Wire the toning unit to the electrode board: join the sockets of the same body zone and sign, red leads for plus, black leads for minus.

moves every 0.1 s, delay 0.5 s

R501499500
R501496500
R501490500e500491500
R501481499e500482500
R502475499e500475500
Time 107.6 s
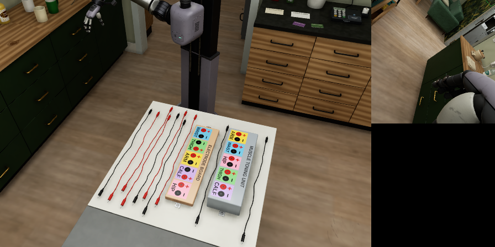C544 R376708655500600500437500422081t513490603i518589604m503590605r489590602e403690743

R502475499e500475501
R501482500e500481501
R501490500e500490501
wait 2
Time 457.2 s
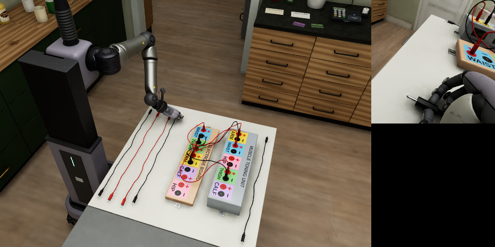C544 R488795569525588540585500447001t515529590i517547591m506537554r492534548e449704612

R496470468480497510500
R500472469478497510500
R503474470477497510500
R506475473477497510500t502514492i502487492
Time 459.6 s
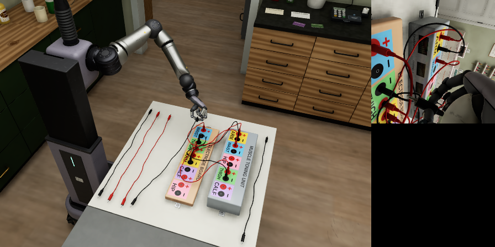C544 R514763528474561425594499467001t514529590i517547591m506538552r492537547e459684604

hold
R499500501
hold
R499500500
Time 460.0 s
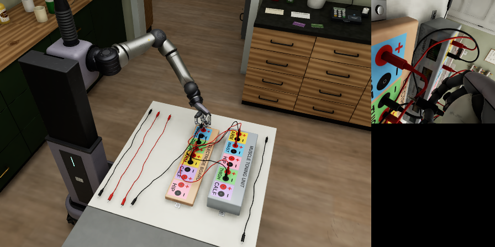C544 R518771526473553419595500469001t514529590i517547591m506538552r492537547e463694601

R500506497501500499500
R501512494503501498500
R502516493503501497500
R502516493504501497500
R501514495
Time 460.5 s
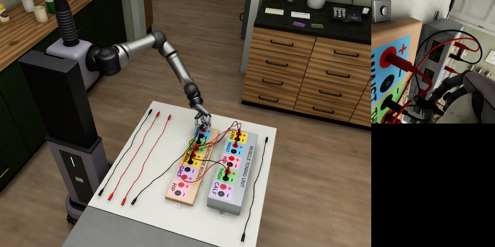C544 R518772526473553419595500469001t514529590i517547591m506538552r492537547e464696601

R500511497
R499507499501500499500
hold
Rt502511494i501489493
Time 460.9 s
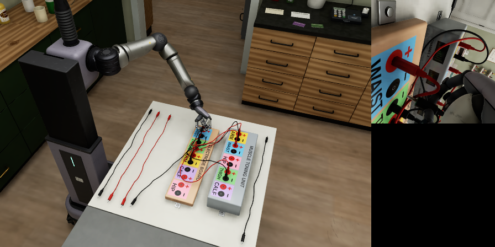C544 R518776525474555421595499468001t514529590i517547591m506538552r492537547e465699600

hold
R499499500
hold
hold
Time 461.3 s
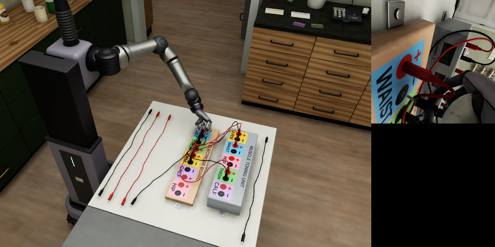C544 R519780523474557422595498468001t514529590i517547591m506538552r492537547e465702599

R499500500498500501500
R499501500497500502500
R499503501
R499504501498499501500
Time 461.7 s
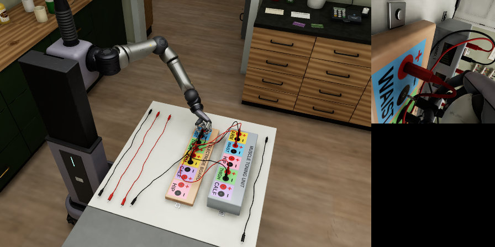C544 R519780523475557422595498468001t515528590i516547591m506538552r492537547e465702599

hold
hold
hold
hold
R499495500
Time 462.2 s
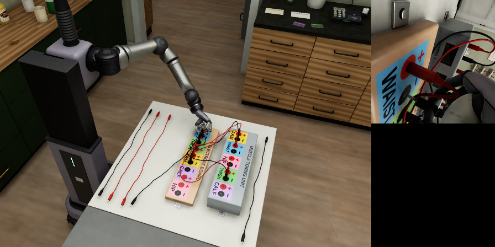C544 R519781524474555421595499468001t515528590i516547591m506538552r492537547e465703598

R499489499
R499479499
R499472500500498500500
R499469501500493500500
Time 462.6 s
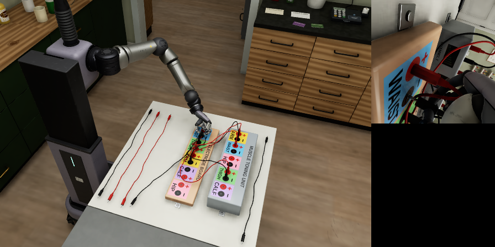C544 R519782524474554420595499469001t515528590i516547591m506538552r492537547e465704599

R499469502499487500500
R498470503499483500500
R498472504499481501500
R497475505499482501500
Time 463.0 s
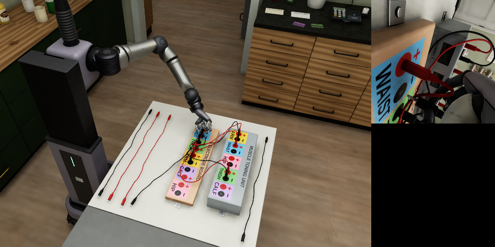C544 R519778524474554420595499469001t515528590i516547591m506538552r492537547e465702599

R498478505499485501500
R498485504
R499491502500495500500
hold
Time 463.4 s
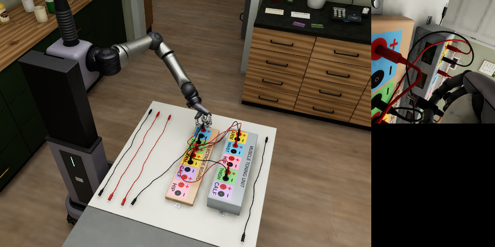C544 R519768524486554417598499483001t515528590i516547591m506538552r492537547e459700605

hold
hold
hold
hold
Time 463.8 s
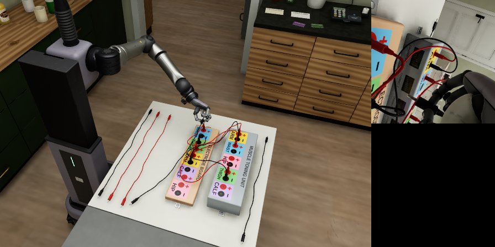C544 R519762525498553415600500498001t515528590i516547591m506538552r492537547e449708611

hold
hold
hold
hold
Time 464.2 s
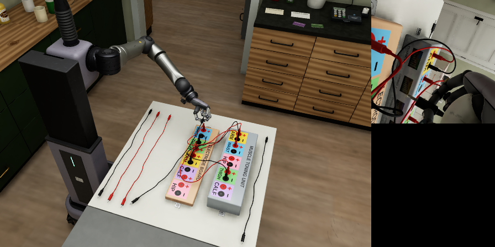C544 R519761526499553415600500499001t515528590i516547591m506538552r492537547e448709612

hold
hold
R501506496
R504512492
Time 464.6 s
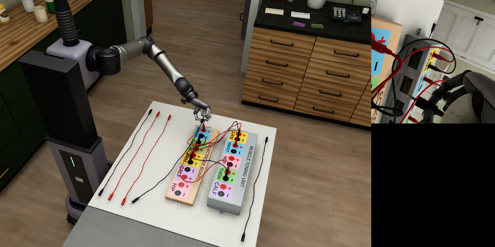C544 R519761526499553415600500499001t515528590i516547591m506538552r492537547e448709612

R504521492
R503526494
R500527498
R498524500
R497516501
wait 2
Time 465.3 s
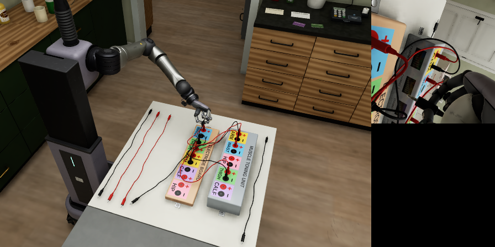C544 R520765524499553415600500499001t515528590i516547591m506538552r492537547e449713610

hold
hold
R500505500501500501500
R500510500502500501500
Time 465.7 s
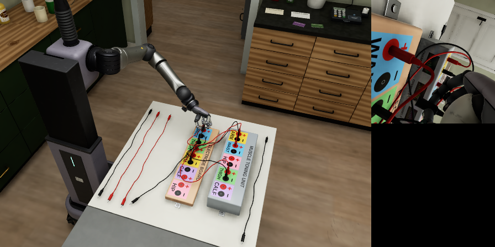C544 R521773523499553415600500499001t515528590i516547591m506538552r492537547e449719608

R500514501503500502500
R499513501503500502500
R499511501
R498509501
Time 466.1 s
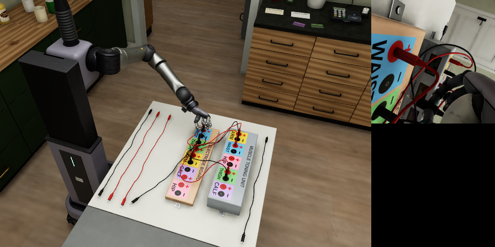C544 R520774523499553415600500499001t515528590i516547591m506538552r492537547e449719608

R498505500501500501500
R499502500t502513494i502489494
hold
hold
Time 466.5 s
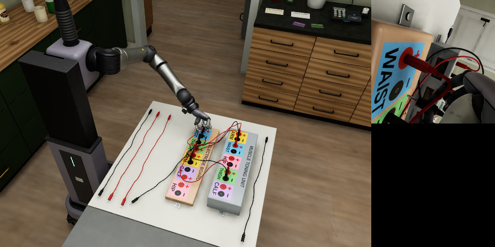C544 R521778524498556417600502499001t515528590i516547591m506538552r492537547e450720607

hold
R498502501
R498504501499500500500
R498504501
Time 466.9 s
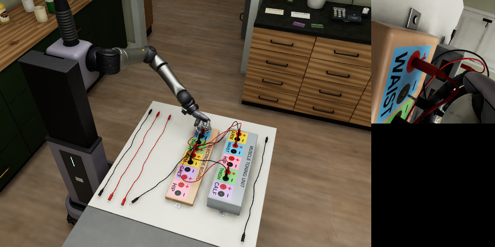C544 R520780524498556417600503499001t515528590i516547591m506538552r492537547e451720606

hold
hold
hold
R499501500
R499503501500500499500
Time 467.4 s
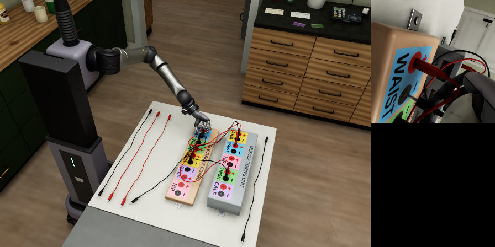C544 R520781524498556417600503499001t515529590i515547591m506538552r492537547e451720606

R498502501500500497500
R497501502500500496500
R497500503500500494500t502514492i503487492
R496500504499500493500t502517491i503485491m500500501
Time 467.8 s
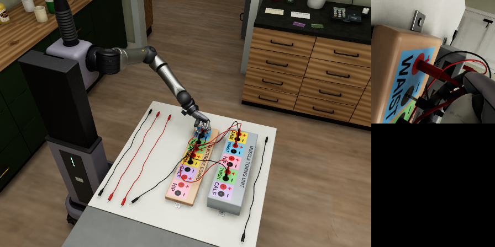C544 R520781524497556417600503499001t515529590i515547591m506538552r492537547e451721606

R496500505499500492500t503519489i504483489
R496500505498500491500t504521486i505481486
Rt504523484i505479484
Rt505525482i506477482
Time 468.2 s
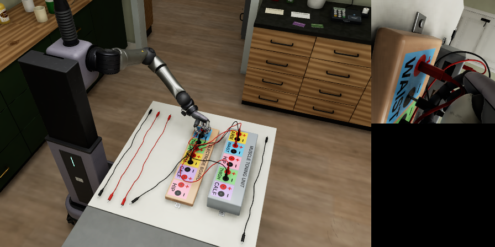C544 R520782524499556417600501499001t514529590i515547591m506538552r492537547e449722606

hold
Rt505525481i506477481
hold
hold
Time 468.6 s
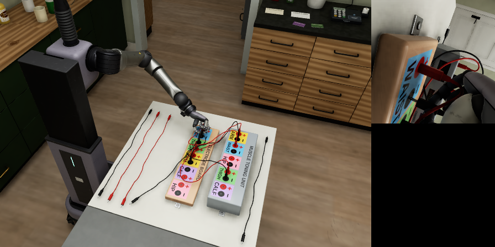C544 R519782526504555416600492499001t514529590i515547591m506538553r492537547e444727607

hold
R499501501500500496500
R499503501500500492500
R498504502500500490500
R498505502501499491500
R499506502501499493500
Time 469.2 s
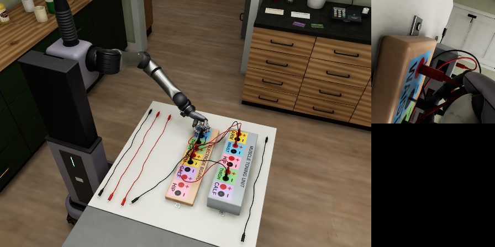C544 R519782526505554416599490499000t513530591i515547592m506538553r492537547e442729607

R499505501
R499506501
R498507501
R498507502500500500500
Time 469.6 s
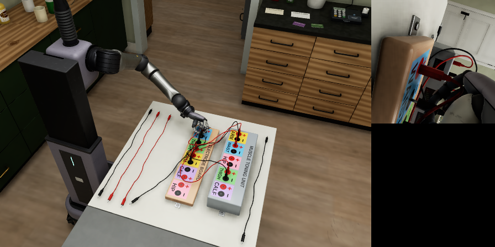C544 R519782526509553416598482499000t513530591i515547592m506538553r492537547e439732606

R499508503
R500508503
R501508502t508525481i506476480
R501507501
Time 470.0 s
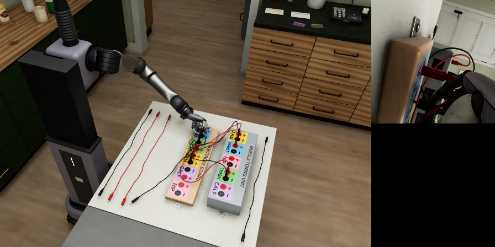C544 R519783526512553416597477499000t512530591i515547592m506538553r492537547e436736605

R501507500
R500505500
R499505500
hold
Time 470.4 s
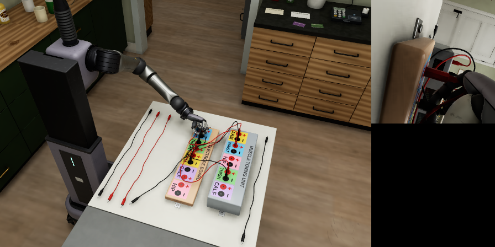C544 R519784526512552416597477499000t510531590i515548592m506538553r492537547e436737604

hold
R499502500t508523484i505478483r500499501
R499499501500500500500t506512493i502488492m500499504r500498504
R499493504t505498500i500502499m500500506r500499505
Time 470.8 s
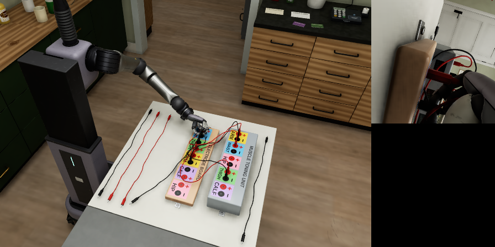C544 R519785526512553416597477499000t510531590i516547592m506538553r492537547e437737604

R498484508t504493502i499508500m500498507r500498507
R497468511t503493501i498508500m500499506
R496452511t502494500i498507500
R493441510t501498499i499502500
R490437508t500500499r500500501
R489442506i500499500
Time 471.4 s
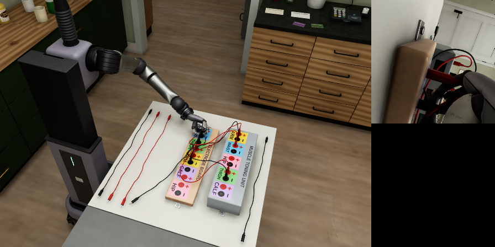C544 R519785526512553416597477499000t512530590i517548592m506537556r492535550e436737605

R489452505i500499500e491472514
R492468503e493483508
Re496491504
hold
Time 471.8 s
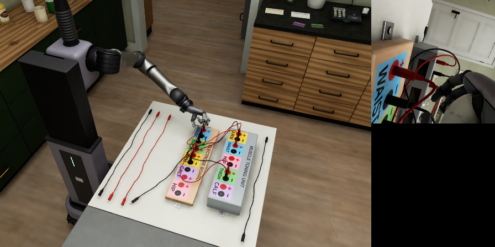C544 R518772530512553416597477499011t515523591i514556592m506536562r492534555e435728610

hold
hold
hold
R491500490500501500500
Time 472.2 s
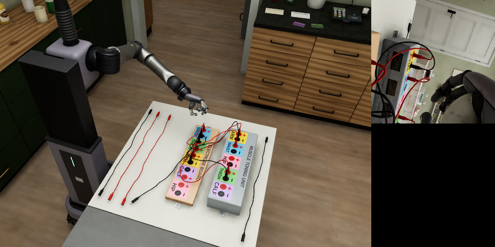C544 R515756532512553416597477500010t515523590i514555592m506536562r492534556e433718616

R483501479501503500500
R473501464503505500500
R466502453504508501500
R461502446505510501500
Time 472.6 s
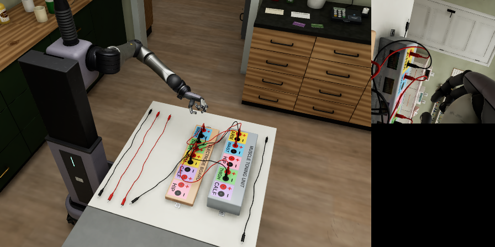C544 R515754532512553416597477499010t515523590i514555592m506536562r492534556e433717616

R459503444506512501500
R458505443506513501500e520523479
R458507443507514501500e524523476
R458510444507514502500
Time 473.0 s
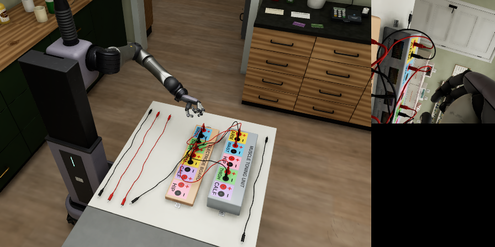C544 R509755525509554416597477496010t515523590i514555592m506536562r492534556e432721615

R459512444508515502500
R459513445508515502500e534516464
R459514445508516502500e534515460
R459515445508516502500e533515456
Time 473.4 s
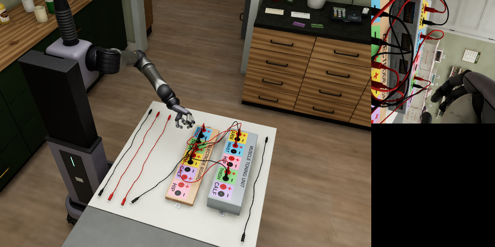C544 R496757506497560420596480482010t515523590i514555592m506536562r492534556e436729610

R460515445508516502500e534512451
R460515445507515502500e532511447
R460515445507515502500e529509444
R459515445507514501500e525507440
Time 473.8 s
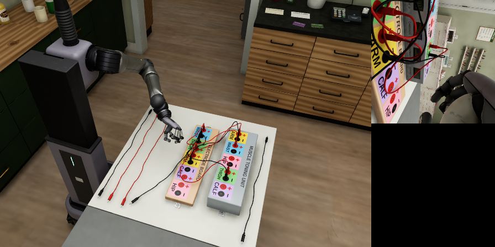C544 R483761488483566427592484464010t515523590i514555592m506536562r492534556e446735600

R459515445507514501500e520505438
R460516446506513501500e515504436
R461517447506512501500e509503437
R465520452505509501500
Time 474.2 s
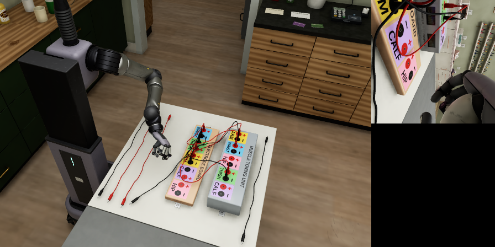C544 R469767470469571437585490448010t515523590i514555592m506536562r492534556e457740584

R470523460504507501500
R480525473502505501500
R488523486
R495516495
